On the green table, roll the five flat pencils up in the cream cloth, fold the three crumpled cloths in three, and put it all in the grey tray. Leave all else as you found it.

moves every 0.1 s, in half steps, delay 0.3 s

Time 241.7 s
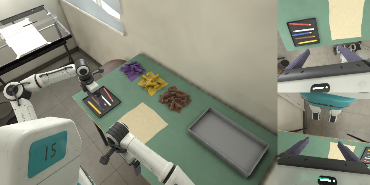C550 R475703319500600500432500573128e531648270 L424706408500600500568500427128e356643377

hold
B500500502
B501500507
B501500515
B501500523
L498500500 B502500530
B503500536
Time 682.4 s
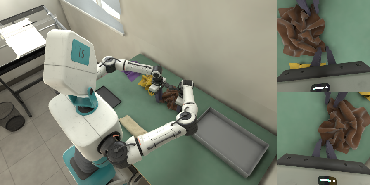C550 R552758424494600507553497585017e542672348 L520758445506600493435499424021e442681462

R505502505500500500497 L505504505
R505502507 L505504507500500500497
R505502507500500500497 L507504507
R505504505 L505504505500500500497
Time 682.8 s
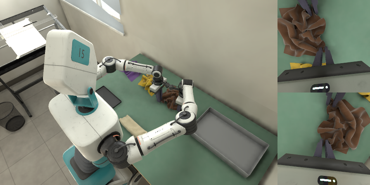C550 R552758425494600507553497585008e541673349 L521758446506600494435499424012e443681462

hold
L502504502500500500497
R502504502500500500497
hold
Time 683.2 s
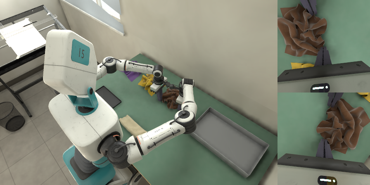C550 R553758426494600506553498585003e541673350 L521758447506600494435499424002e444682461

L500504502500500500505
R502504502500500500505
hold
hold
hold
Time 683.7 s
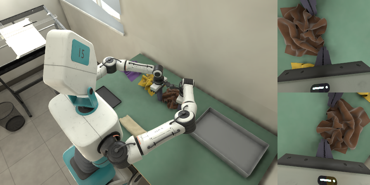C550 R553758426494600506553498585003e541673351 L521758447506600494435499424002e444682461

hold
hold
R500498498502502498500 L500498500502500498504
R499492494502504496500 L498492498
R496480486502506496504 L493480495504502498500
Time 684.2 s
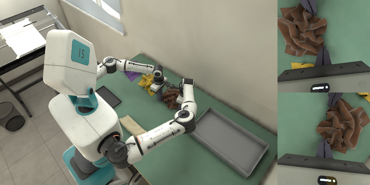C550 R553758426493600506553498585003e540673351 L521758447506600494435499424002e444682461

R493470479502508496500 L491470493506504497500
R493464473503508494500 L491462491508506497500
R492460471503510492500 L489460489508506497500
R492454471503512494500 L489456491510504497500e489464507
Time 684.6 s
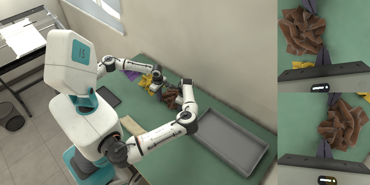C550 R552755424497600507556496583003e542671348 L520755446507600496434502425002e442680462

R495452472503510494500 L489454491510504497500e489460505
R495454474503508494500 L491454491508504497500
R495456478503508494500 L493454495508502497500
R498454484505506493500 L496452497507502495500
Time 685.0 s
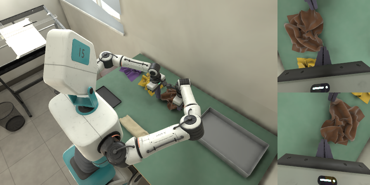C550 R551745417503599511562490578003e544663338 L518745444511599503431509428002e440674464

R500452486505506493500 L496452497507502495500
R500446486505504491500 L498446496507502495500
R501440488505504491500 L498442498509500493500
R501436488507504491500 L498438498509500493500e486458498
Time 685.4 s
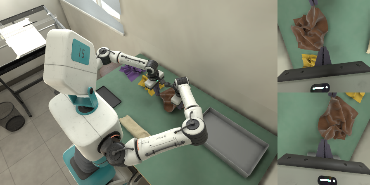C550 R550735413509599514565483574003e544657330 L517735443514599509430516430002e438667465

R501434488507504491500 L498432498509502493500
R502432486509504491500e488468469 L498430496511502493500
R503430488509504491500 L498430498511500491500
R501428488509504491500 L498430498509500491500
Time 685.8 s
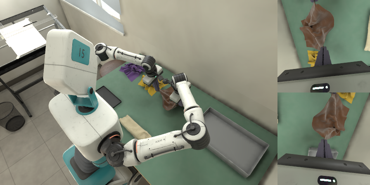C550 R550721410517597519566475571003e543651323 L516721443519597515431524432002e436659465

R501430490509504491500 L498428498509500493500
R503432490507504491500 L500430498511500493500
R503434490507502491500 L500434498511500493500
R501436492507502491500 L498438498509502493500e486464488
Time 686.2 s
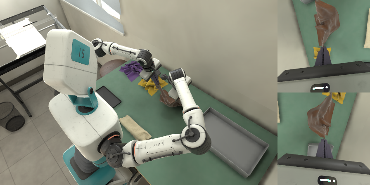C550 R550705407524594525566465567003e540645316 L516705442526594522433534435002e433651463

R501440492507502493500 L498440498507502493500
R501446494507502493500e488482483 L500446500507500493500
R501452494507502493500e488482485 L500452500507500493500
R501460494505502495500e491488489 L500460500505500495500
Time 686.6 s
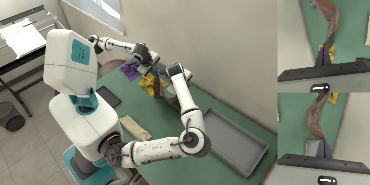C550 R551691405531590530564457563003e538641311 L515691442531590529434543438002e431643461

R502468496503502496500 L500468500503500496500
R502478498 L500478500503500496500
R500486500502500498500 L500486500
L500494500
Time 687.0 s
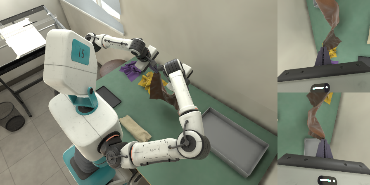C550 R551681404535587533563452560003e536638308 L515681441535588533436548440002e429638458

hold
R500500500
hold
hold
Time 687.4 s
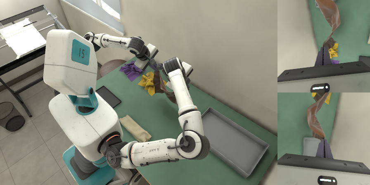C550 R551678403536587534563450560003e535637308 L515678441536587534437550441002e429637458

hold
hold
hold
hold
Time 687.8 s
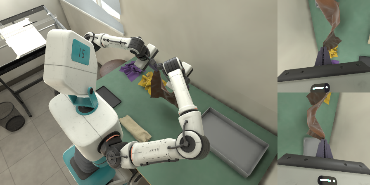C550 R551678403536587534563450560003e535637308 L515678441536587534437550441002e429637458

hold
hold
hold
hold
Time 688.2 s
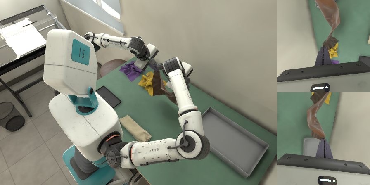C550 R551678403536587534563450560003e535637308 L515678441536587534437550441002e429637458

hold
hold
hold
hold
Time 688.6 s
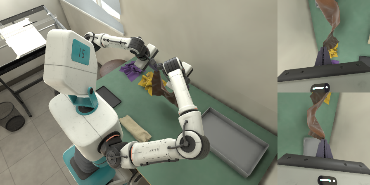C550 R551678403536587534563450560003e535637308 L515678441536587534437550441002e429637458

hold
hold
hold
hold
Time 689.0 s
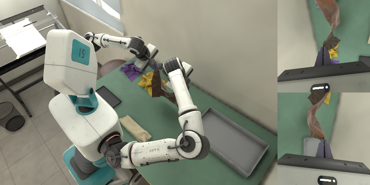C550 R551678403536587534563450560003e535637308 L515678441536587534437550441002e429637458

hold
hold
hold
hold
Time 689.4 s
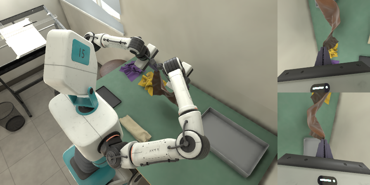C550 R551678403536587534563450560003e535637308 L515678441536587534437550441002e429637458

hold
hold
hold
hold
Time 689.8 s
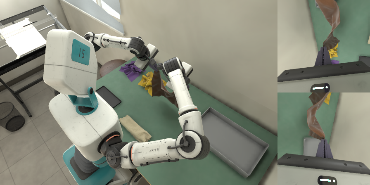C550 R551678403536587534563450560003e535637308 L515678441536587534437550441002e429637458

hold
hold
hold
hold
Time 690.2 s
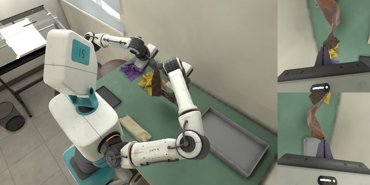C550 R551678403536587534563450560003e535637308 L515678441536587534437550441002e429637458

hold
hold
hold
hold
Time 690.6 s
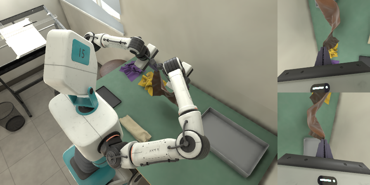C550 R551678403536587534563450560003e535637308 L515678441536587534437550441002e429637458

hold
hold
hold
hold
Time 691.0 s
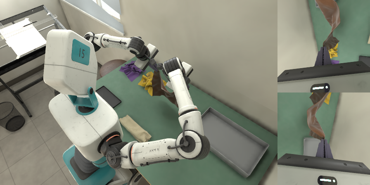C550 R551678403536587534563450560003e535637308 L515678441536587534437550441002e429637458

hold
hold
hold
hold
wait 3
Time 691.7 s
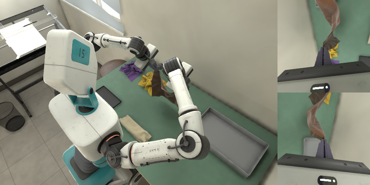C550 R551678403536587534563450560003e535637308 L515678441536587534437550441002e429637458

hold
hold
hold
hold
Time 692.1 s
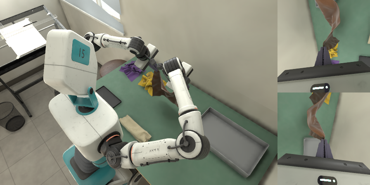C550 R551678403536587534563450560003e535637308 L515678441536587534437550441002e429637458

R502502498 L500502502
R505504493 L498504502
R509508491 L496508502
R512510486 L495510505
R514512484 L495512507
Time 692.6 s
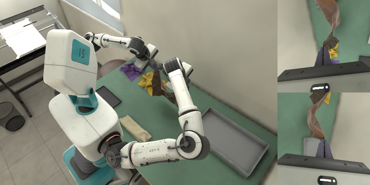C550 R552678403536587534563450560003e535637307 L515678442536587534437550441002e429637458

R516514484 L495512505
R516514484 L495512505
R512510486 L495512505
R509508491 L497508504
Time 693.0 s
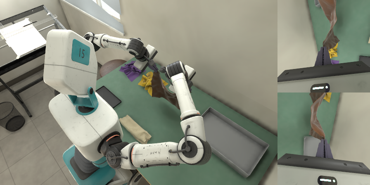C550 R554681400536587534563450560003e536639304 L514681443536587534437550441002e428638459

R507506493 L498504504
L498502502
hold
hold
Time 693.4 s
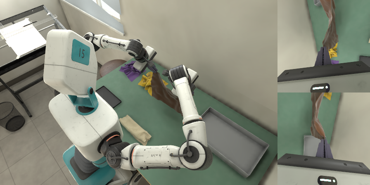C550 R557683397536587534563450560003e537642301 L513683444537587534437550441002e427639461

hold
hold
hold
hold
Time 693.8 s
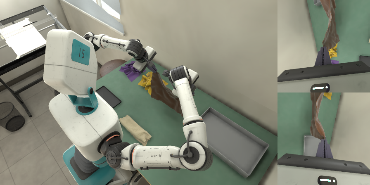C550 R557683397536587534563450560003e537642301 L513683444536587534437550441002e426639461

hold
hold
hold
hold
